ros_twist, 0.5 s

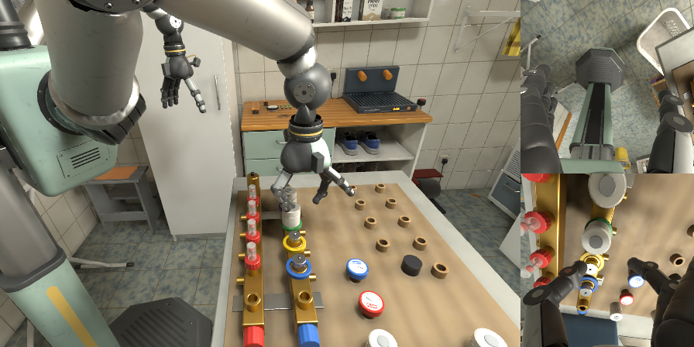R 256 -540 142, 0 0 -100, 80 -60 0, 50, tips 0 -35 145, 23 102 130, 0 33 146, -23 101 131. L 408 -46 239, 0 0 -100, 0 -100 0, 126, tips 0 76 145, 23 -74 147, 0 -74 147, -23 -74 147. Base. Camera -152 -726 482, 70 49 -52, 56 -83 -4

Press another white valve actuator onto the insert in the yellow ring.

right_twist: {linear: {x: -0.038, y: -0.234, z: -0.002}, angular: {x: 0.00, y: -0.01, z: -0.14}}
right_gripper: {position: 0.051}
right_thumb: {thumb_x: 0.000, thumb_y: 0.000, thumb_z: 0.000}
right_index: {index_x: 0.000, index_y: 0.000, index_z: 0.000}
right_middle: {middle_x: 0.000, middle_y: 0.000, middle_z: 0.000}
right_ring: {ring_x: 0.000, ring_y: 0.000, ring_z: 0.000}
left_twist: {linear: {x: 0.000, y: 0.000, z: 0.000}, angular: {x: 0.00, y: 0.00, z: 0.00}}
left_gripper: {position: 0.126}
left_thumb: {thumb_x: 0.000, thumb_y: 0.000, thumb_z: 0.000}
left_index: {index_x: 0.000, index_y: 0.000, index_z: 0.000}
left_middle: {middle_x: 0.000, middle_y: 0.000, middle_z: 0.000}
left_ring: {ring_x: 0.000, ring_y: 0.000, ring_z: 0.000}
cmd_vel: {linear: {x: 0.000, y: 0.000}, angular: {z: 0.000}}
